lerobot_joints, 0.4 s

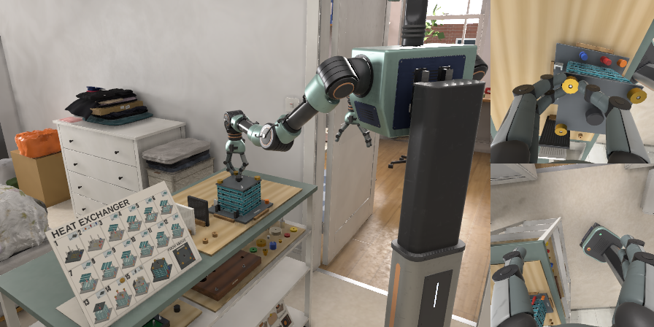R joints 36 -10 77 -9 -113 148, 583 -168 227, -1 0 -100, -83 -56 1, 126, tips 0 -80 143, 12 78 144, -12 79 144. L joints 38 19 58 15 -97 34, 595 404 157, 0 0 -100, -72 -70 0, 15, tips 0 16 145, 12 -17 146, -12 -16 146. Torso joints 917. Base. Camera -940 847 759, 90 -28 -33, -31 -95 -3
{"right_j1.pos": 35.7, "right_j2.pos": -9.5, "right_j3.pos": 77.1, "right_j4.pos": -8.6, "right_j5.pos": -113.2, "right_j6.pos": 148.2, "right_grip.pos": 100, "right_thumb_x.pos": 0.0, "right_thumb_y.pos": -79.9, "right_thumb_z.pos": 142.7, "right_index_x.pos": 11.5, "right_index_y.pos": 78.5, "right_index_z.pos": 143.9, "right_middle_x.pos": -11.5, "right_middle_y.pos": 78.8, "right_middle_z.pos": 143.9, "left_j1.pos": 38.0, "left_j2.pos": 18.8, "left_j3.pos": 57.5, "left_j4.pos": 15.0, "left_j5.pos": -96.5, "left_j6.pos": 34.3, "left_grip.pos": 12, "left_thumb_x.pos": 0.0, "left_thumb_y.pos": 16.1, "left_thumb_z.pos": 145.0, "left_index_x.pos": 11.5, "left_index_y.pos": -16.6, "left_index_z.pos": 146.3, "left_middle_x.pos": -11.5, "left_middle_y.pos": -16.0, "left_middle_z.pos": 146.1, "t1.pos": 916.9, "forward.pos": 0.0, "left.pos": 0.0, "turn_left.pos": 0.0}

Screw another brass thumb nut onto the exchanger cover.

{"right_j1.pos": 35.7, "right_j2.pos": -9.5, "right_j3.pos": 77.0, "right_j4.pos": -8.5, "right_j5.pos": -113.1, "right_j6.pos": 148.2, "right_grip.pos": 100, "right_thumb_x.pos": 0.0, "right_thumb_y.pos": -79.0, "right_thumb_z.pos": 143.0, "right_index_x.pos": 11.5, "right_index_y.pos": 78.8, "right_index_z.pos": 143.7, "right_middle_x.pos": -11.5, "right_middle_y.pos": 79.1, "right_middle_z.pos": 143.7, "left_j1.pos": 38.3, "left_j2.pos": 18.8, "left_j3.pos": 57.0, "left_j4.pos": 14.8, "left_j5.pos": -96.7, "left_j6.pos": -17.6, "left_grip.pos": 0, "left_thumb_x.pos": 0.0, "left_thumb_y.pos": 6.5, "left_thumb_z.pos": 141.0, "left_index_x.pos": 11.5, "left_index_y.pos": -8.2, "left_index_z.pos": 143.6, "left_middle_x.pos": -11.5, "left_middle_y.pos": -9.3, "left_middle_z.pos": 144.0, "t1.pos": 916.9, "forward.pos": -0.1, "left.pos": 0.0, "turn_left.pos": 0.0}
